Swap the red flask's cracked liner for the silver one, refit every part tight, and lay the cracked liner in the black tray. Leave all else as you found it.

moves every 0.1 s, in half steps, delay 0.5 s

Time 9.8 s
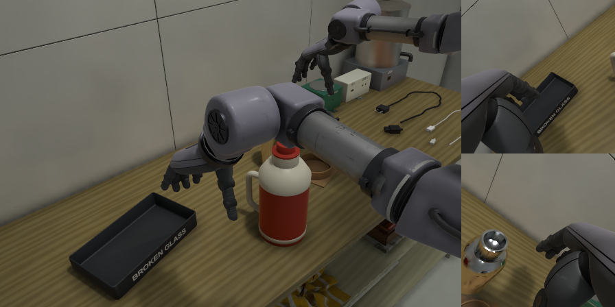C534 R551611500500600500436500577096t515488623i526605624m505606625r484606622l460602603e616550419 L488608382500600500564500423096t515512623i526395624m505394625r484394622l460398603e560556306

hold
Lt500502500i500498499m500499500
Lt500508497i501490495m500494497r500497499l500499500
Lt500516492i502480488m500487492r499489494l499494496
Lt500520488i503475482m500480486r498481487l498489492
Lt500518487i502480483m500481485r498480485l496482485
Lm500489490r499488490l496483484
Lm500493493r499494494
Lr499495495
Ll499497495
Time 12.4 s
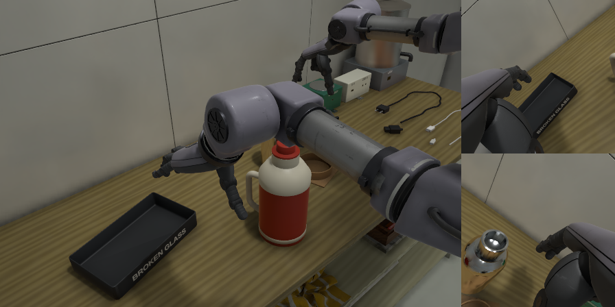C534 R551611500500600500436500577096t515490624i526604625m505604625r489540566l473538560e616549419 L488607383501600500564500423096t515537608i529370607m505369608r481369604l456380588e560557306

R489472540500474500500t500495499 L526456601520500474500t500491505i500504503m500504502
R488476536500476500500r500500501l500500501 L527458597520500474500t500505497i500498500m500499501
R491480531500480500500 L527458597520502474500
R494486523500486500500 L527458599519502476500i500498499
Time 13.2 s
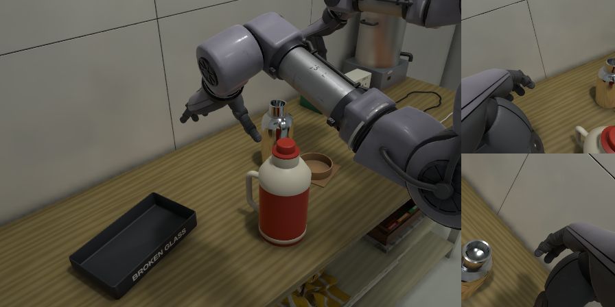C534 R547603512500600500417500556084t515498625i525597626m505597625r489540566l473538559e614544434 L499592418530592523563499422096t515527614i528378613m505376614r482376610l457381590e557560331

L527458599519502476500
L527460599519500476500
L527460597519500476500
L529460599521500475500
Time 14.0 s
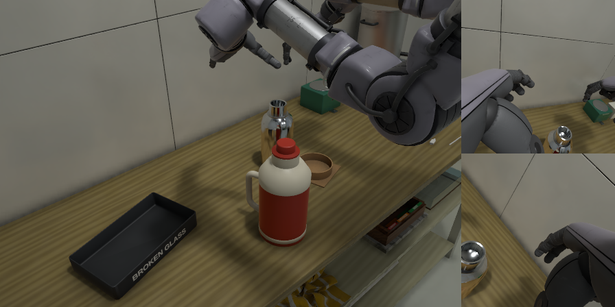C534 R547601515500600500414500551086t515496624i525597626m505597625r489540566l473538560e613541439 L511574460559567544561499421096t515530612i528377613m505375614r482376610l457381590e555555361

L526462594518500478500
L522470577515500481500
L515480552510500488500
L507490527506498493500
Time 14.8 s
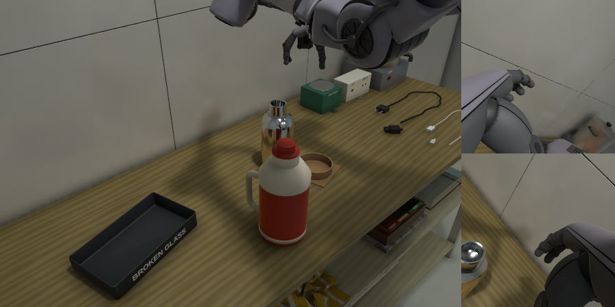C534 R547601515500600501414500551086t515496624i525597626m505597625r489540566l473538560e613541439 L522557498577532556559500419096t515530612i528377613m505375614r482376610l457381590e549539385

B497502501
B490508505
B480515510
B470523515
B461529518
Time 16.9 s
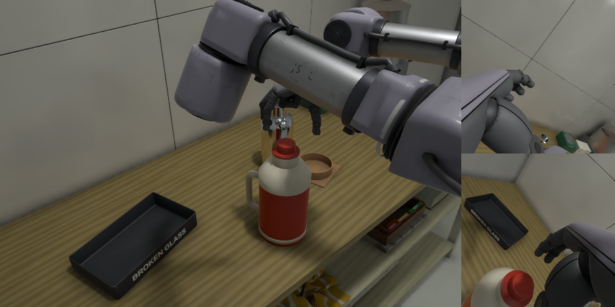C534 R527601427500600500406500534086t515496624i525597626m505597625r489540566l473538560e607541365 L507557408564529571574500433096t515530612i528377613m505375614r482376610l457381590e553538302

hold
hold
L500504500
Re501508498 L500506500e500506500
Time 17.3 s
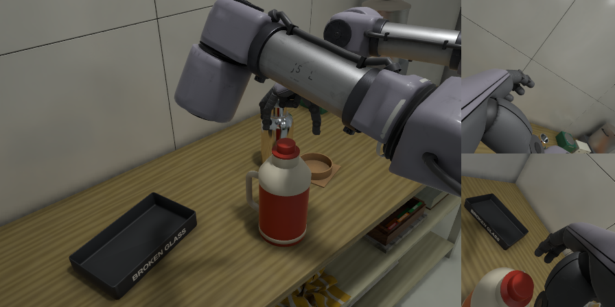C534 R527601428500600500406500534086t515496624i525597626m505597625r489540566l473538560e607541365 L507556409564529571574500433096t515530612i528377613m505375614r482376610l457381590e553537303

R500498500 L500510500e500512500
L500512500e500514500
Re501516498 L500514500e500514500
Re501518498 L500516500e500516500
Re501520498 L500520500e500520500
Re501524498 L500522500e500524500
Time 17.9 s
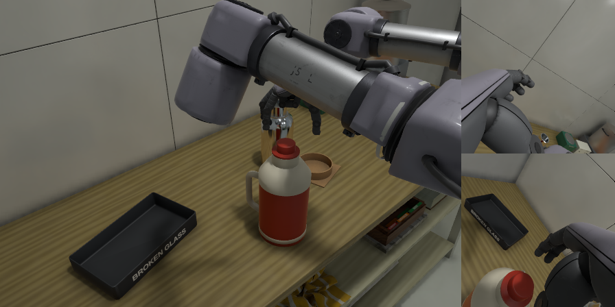C534 R527601428500600501406500534086t515496624i525597626m505597625r489540566l473538560e607541365 L507557409564529571574500433096t515530612i528377613m505375614r482376610l457381590e553538303

Re499526498 L500524500e500526500
Re499528498 L500528500e500528500
Re499530498 L500530500e500530500
Re498532499 L500532500e500532500
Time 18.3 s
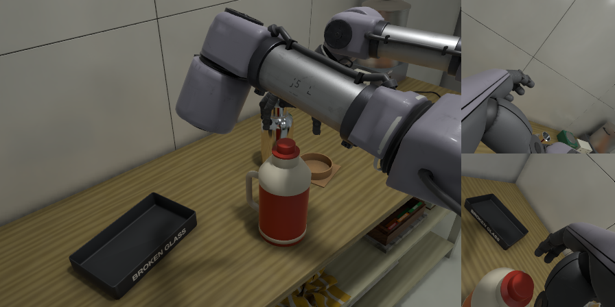C534 R527601428500600501406500534086t515496624i525597626m505597625r489540566l473538560e607546365 L507561409564529571574500433096t515530612i528377613m505375614r482376610l457381590e553542303

Re498534499 L500534500e500536500
Re496534499 L500534500e500536500
Re496536501 L500538500e500540500
Re496536501 L500540500e500542500
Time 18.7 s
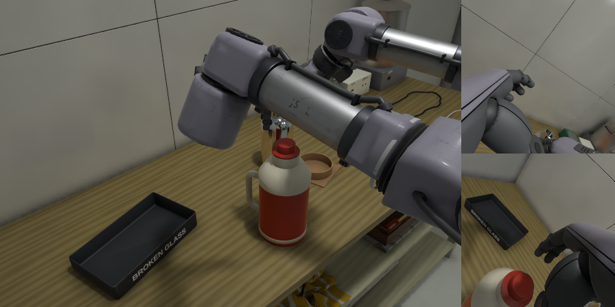C534 R527601428500600501406500534086t515496624i525597626m505597625r489540566l473538560e607550364 L507566409564529571574500433096t515530612i528377613m505375614r482376610l457381590e553546303

Re493536502 L500542500e500542500
Re493536502 L500542500e500542500
Re493536502 L500544500e500542500
Re493536504 L500546500e500542500
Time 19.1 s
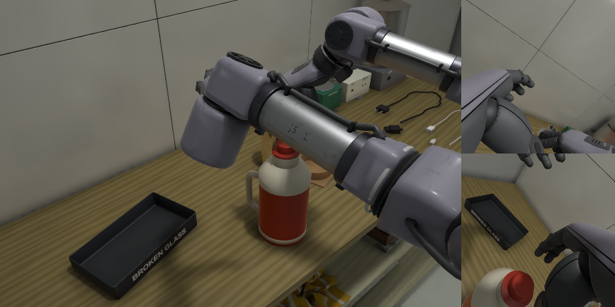C534 R527601428500600501406500534086t515496624i525597626m505597625r489540566l473538560e606559364 L507574409564529571574500433096t515530612i528377613m505375614r482376610l457381590e553555303

Re491534504 L500546500e500542500
Re491534504 L500546500e500542500
Re490534506 L500550500e500544500
Re490534506 L500550500e498544499
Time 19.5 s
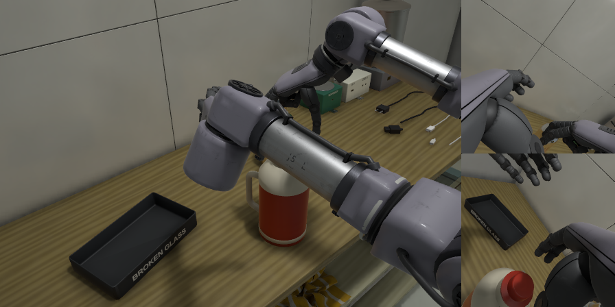C534 R527601428500600501406500534086t515496624i525597626m505597625r489540566l473538560e605566364 L507583409564529571574500433096t515530612i528377613m505375614r482376610l457381590e553564303

Re490532506 L500548500e500544500
Re490530506 L500542500e500542500
Re490530508 L500540500e500542500
Re490530508 L500540500e500542500
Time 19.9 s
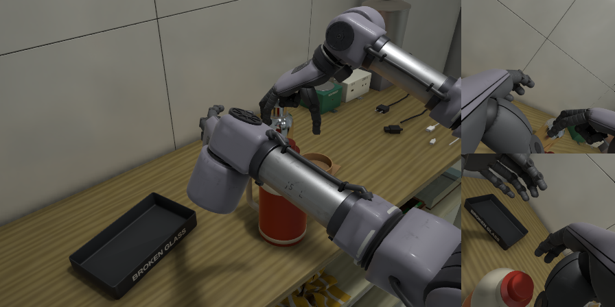C534 R527601428500600501406500534086t515496624i525597626m505597625r489540566l473538560e604572365 L507592409564529571574500433096t515530612i528377613m505375614r482376610l457381590e553570303

Re488530507 L500544500e500544500
Re488530507 L500544500e500544500
Re488528507 L500544500e500544500
Re487528509 L500544500e500544500
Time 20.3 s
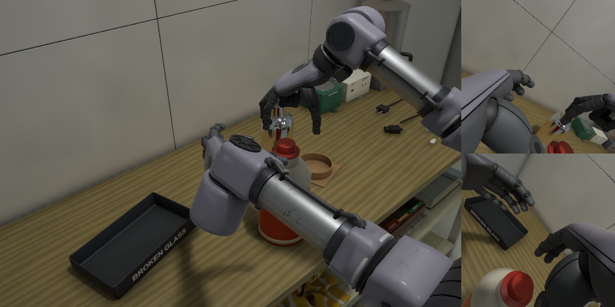C534 R527601428500600500406500534086t515496624i525597626m505597625r489540566l473538560e601580366 L507602409564529571574500433096t515530612i528377613m505375614r482376610l457381590e553582303

Re487526509 L500542500e500544500
Re487526509 L500542500e500544500
Re487526509 L500544500e500544500
Re487526509 L500544500e500544500
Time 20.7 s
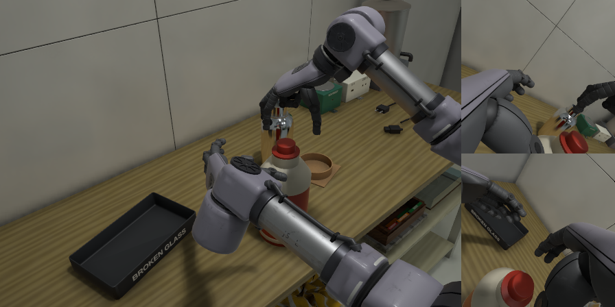C534 R527601428500600501406500534086t515496624i525597626m505597625r489540566l473538560e599586368 L507611409564529571574500433096t515530612i528377613m505375614r482376610l457381590e553591303

Re487524509 L500544500e500544500
Re487524509 L500542500e500544500
Re487522509 L500540500e500544500
Re487522509 L500540500e502544501
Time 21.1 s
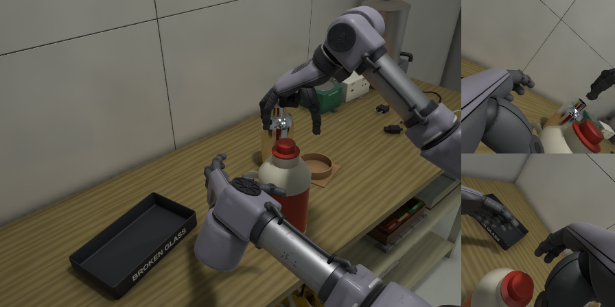C534 R527601428500600501406500534086t515496624i525597626m505597625r489540566l473538560e597592369 L507620409564529571574500433096t515530612i528377613m505375614r482376610l457381590e553600303

Re487520509 L500538500e502544501
Re489522509 L500536500e502544501
R500500500e489518509 L500534500e502540501
Re492516508 L502530501e502532501
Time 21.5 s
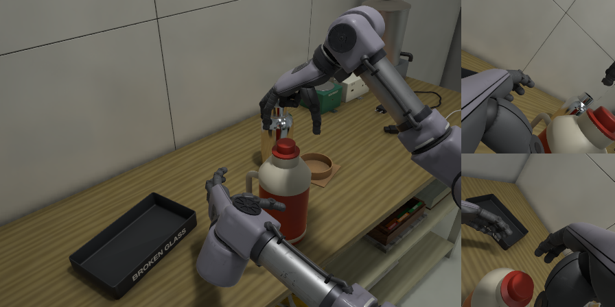C534 R527601428500600501406500534086t515496624i525597626m505597625r489540566l473538560e594597371 L507629409564529571574500433096t515530612i528377613m505375614r482376610l457381590e553609303

Re492512506 L500528500e500528500
Re494512507 L500526500e500526500
R500502500e495510505 L500524500e500524500
Re495510505 L500522500e500520500
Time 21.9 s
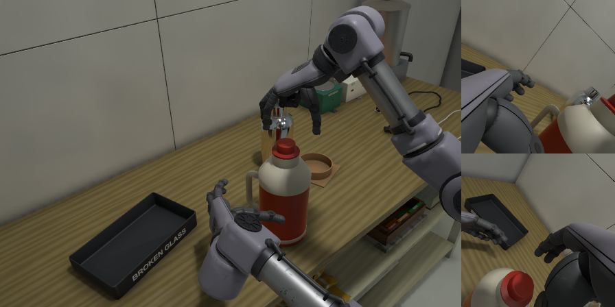C534 R527601428500600501406500534086t515496624i525597626m505597625r489540566l473538560e592601373 L507636409564529571574500433096t515530612i528377613m505375614r482376610l457381590e553617303

Re497508503 L500520500e500518500
Re497506503 L500516500e500514500
L500512500e500512500
L500510500e500510500
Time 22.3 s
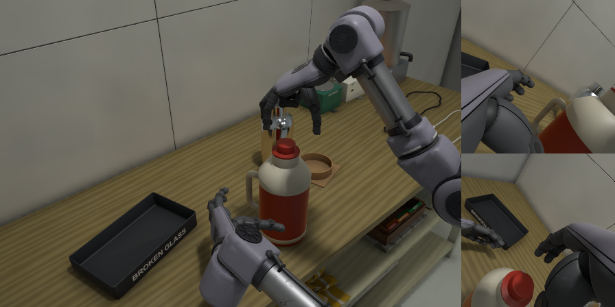C534 R527601428500600500406500534086t515496624i525597626m505597625r489540566l473538560e590603374 L507641409564529571574500433096t515530612i528377613m505375614r482376610l457381590e553622303

R500502500 L500508500e500508500
hold
hold
hold
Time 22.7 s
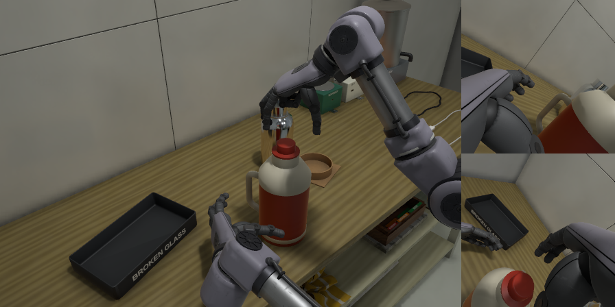C534 R527601428500600500406500534086t515496624i525597626m505597625r489540566l473538560e589604375 L507645409564529571574500433096t515530612i528377613m505375614r482376610l457381590e553625303

R500502500500504500500 L509504511502502499500t500499504i500503502m500503502r500502502l501503503
R500502500500510500500t500507501i500497500m500496500r500500499l500500499 L521508522505502495500t500497503m500502501
R500502500500520500500t500501500i500499500m500499500r500499500l500499500 L534514536507504491500t500491505i500506503m500504501
R499504502500530500500t500505500i500498500m500497500l500499500 L540516542508506492500t500499500i500501500m500501500
R498506501500534500500t500498499i500501500m500501500l500500501 L544514545508506492500t500503499
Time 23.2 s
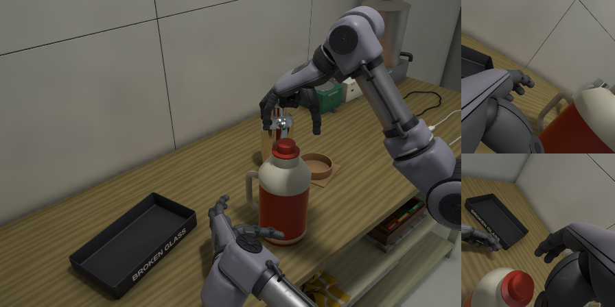C534 R527601428500600500406500534086t515496624i525597626m505597625r489540566l473538560e589605375 L507646409564529571574500433096t515530612i528377613m505375614r482376610l457381590e553627303

R496506501500538500500 L542514543508504492500t500505498i500498499
R498506499500538500500m500501500r500501500 L535510537t500502499
R498504499500538500500t500499500 L527504528502502499500
R498504501502536501500i500499500 L524500525
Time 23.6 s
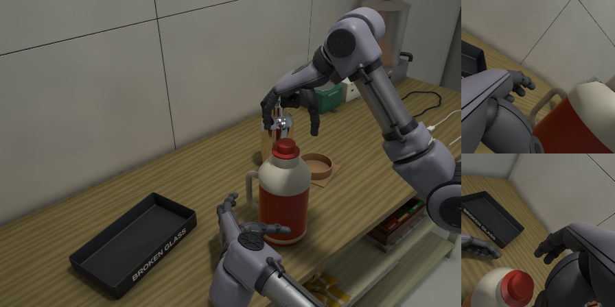C534 R527601428500600500410500543081t515499625i525595626m505595625r489540566l473537559e588605374 L512648414567524570572500431096t515525616i527381615m505379615r482378612l457384593e553625305

R498504501502536501500 L522500525500500500500
R498506501500538500500 L523500523
R498506499500538500500 L520500518
R498506501501538498500 L512502510
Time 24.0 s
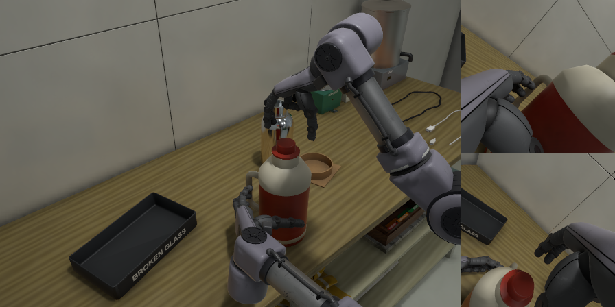C534 R527602428500600500424500565082t515498624i525596626m505595625r489540566l473537560e586606369 L520650422570518569570500429096t515529615i528379614m505378615r482378612l457384593e552620310

R498504501501536498500
R498504501500536500500
R500504500500538500500
R500506500500538500500 L500500500
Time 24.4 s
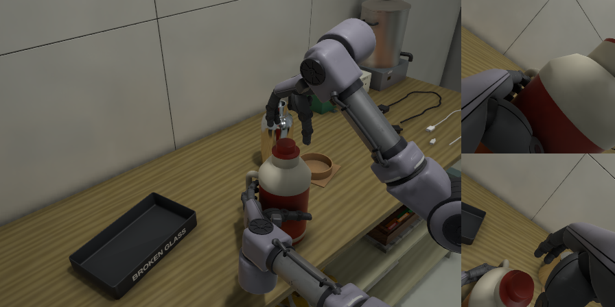C534 R526603428500600500444500583082t515498624i525595626m505595625r489540566l473537560e584606364 L525649427570517569570500429096t515529615i528379614m505378615r482378612l457384593e552616313

R498506499500538500500
R498506501500538500500
R498504501500538500500
R498504501500538500500
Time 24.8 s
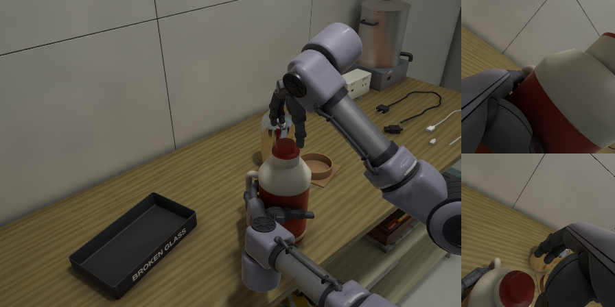C534 R526604428500600500468500595082t515498624i525595626m505595625r489540566l473537560e582604362 L525650428570517569570500429096t515529615i528379614m505378615r482378612l457384593e553616314

R498504501500536500500
R498504501500536500500
R499504502500532500500
R499504502500524500500
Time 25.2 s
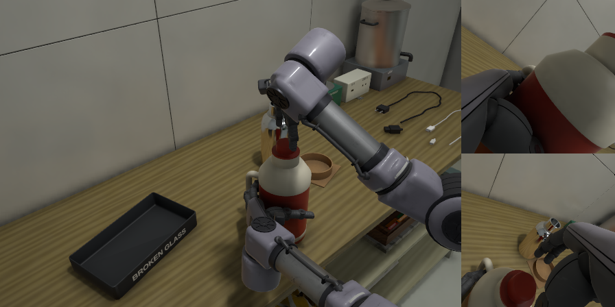C534 R526605429500600500495500600082t515498624i525595626m505595625r489540566l473537560e581601361 L525650428570517569570500429096t515529615i528379614m505378615r482378612l457384593e553616314

R500502500500516500500
R500500500500508500500
hold
R500500500
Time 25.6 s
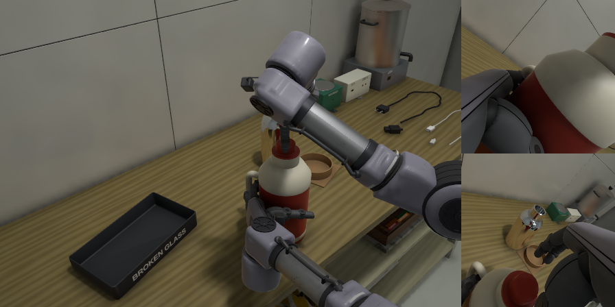C534 R525606429500600500523500597082t515498624i525595626m505595625r489540566l473537560e578595363 L525650428570517569570500429096t515529615i528379614m505378615r482378612l457384593e553616314

hold
hold
hold
R500506500500504500500t500503500i500498500m500498500 Lt500497502i500502502m500502502r500504503l501503503
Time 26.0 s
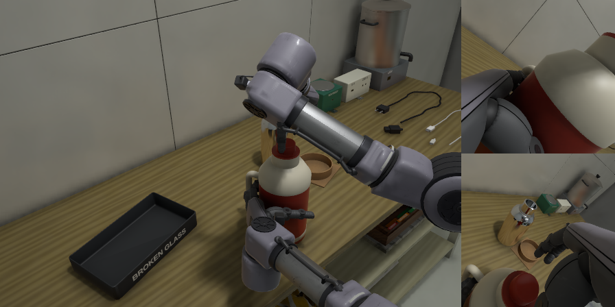C534 R525606429500600500531500595082t515498624i525595626m505595625r489540566l473537560e578593363 L525650428570517569570500429096t515529615i528379614m505378615r482378612l457384593e553616314

R500512500500512500500t500508501i500497500m500496500r500500499l500500499 Lt500495502i500503503m500504503r501506504l501504504
R502520501500522500500t500502500i500500499m500499500r500499500 Lt500495502i500504503m500504503r501506504l501505504
R502526501500530500500i500499500m500499500 Li499505504m500505504r501506504l501505504
R502532501500536500500 Lt500504498i499506503m500504503r501505503l501505503
R501534498500540500500 Li500501500m500505503r501505503l501505503
R502532499500538500500r500501500 Lm500505503r501505503l501505503
R502532499500536500500 Li500498499m500505503r500501500l501503503
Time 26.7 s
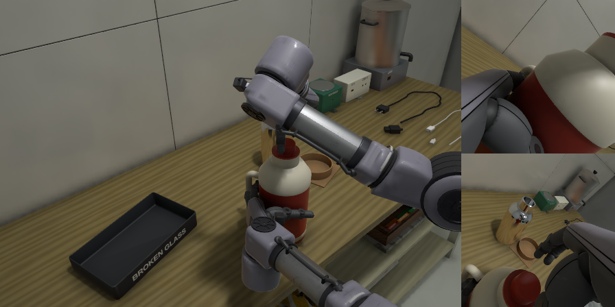C534 R525608429500600500538500592075t515503625i525593625m505593625r489540566l473537559e578592364 L525650428570517569570500429096t515526616i527382617m505382618r483384616l458388596e553616314

R502524501500526500500i500501500 Lm500505503l501503503
R502514501500516500500 Lt500493504i500503501m500502500r500502501l500499500
R502506501500508500500 Lt500477510i499512504m500506500r500503501l500500499
Lt500462512i499520506m500511501r500505502
